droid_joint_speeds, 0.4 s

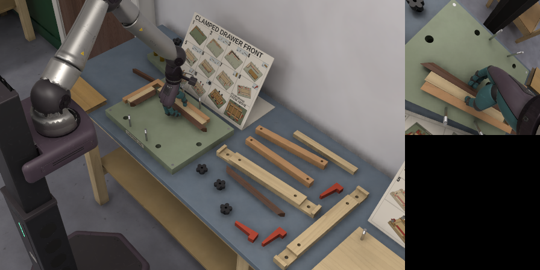R joints -19 59 -24 91 31 45 160, 543 0 58, 48 0 -88, -88 0 -48, 28, tips 15 25 124, 24 68 125, 7 68 125, -10 40 66, -21 39 59. Torso joints 829. Base. Camera -385 -1201 1440, 46 53 -71, 75 -66 0

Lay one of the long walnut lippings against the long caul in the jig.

[-0.01, -0.03, 0.00, 0.06, 0.00, -0.02, -0.01, 0.72, 0.000, 0.000, 0.000, 0.000, 0.000, 0.000, 0.000, 0.000, 0.000, 0.000, 0.000, 0.000, 0.000, 0.000, 0.000, 0.000, 0.000, 0.000, 0.000]
